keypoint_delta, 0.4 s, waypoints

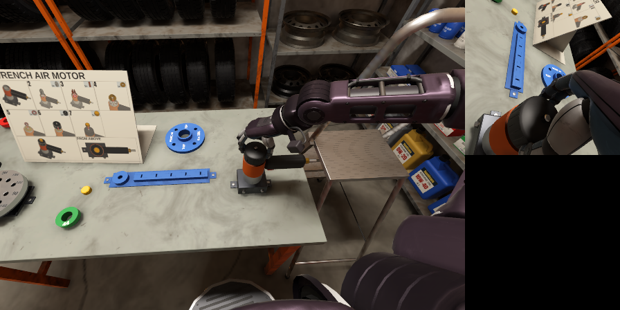R 59 412 330, 0 100 -1, -91 0 41, 52, tips 11 6 104, 20 71 105, 5 71 105, -8 33 49, -18 33 44. Base. Camera 583, 0 79 61, 100 0 0

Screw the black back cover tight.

R500499499457500476544501524t505522498i499487499m500489498r500501499l500501499 B500500500
